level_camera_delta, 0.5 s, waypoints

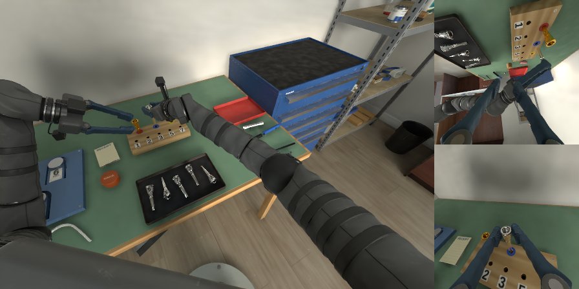R -273 442 579, -70 42 57, 63 0 78, 23. L -284 378 418, 72 58 38, -26 -28 92, 32. Camera 574, 0 75 66, 100 0 0

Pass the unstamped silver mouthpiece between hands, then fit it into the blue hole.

R499513501500502500477 L500500500500497500500
